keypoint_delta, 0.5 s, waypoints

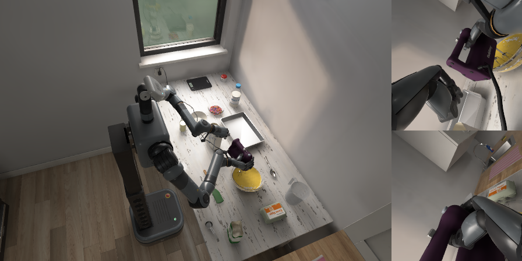R 434 1306 834, 79 -2 61, 61 6 -79, 27, tips 16 18 124, 25 63 123, 6 59 124, -16 81 120. L 281 1317 997, 41 86 30, -91 35 24, 0, tips 23 -43 81, 23 -47 124, 6 -44 75, -13 -41 67. Base. Camera 1552, 5 78 62, 100 -6 0

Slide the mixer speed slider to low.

R503498449508501489491501512t509533493i498479493m500496499r497494500 L499500499500499500500499500t500499500i500498501m500500500r501500501 B500500500
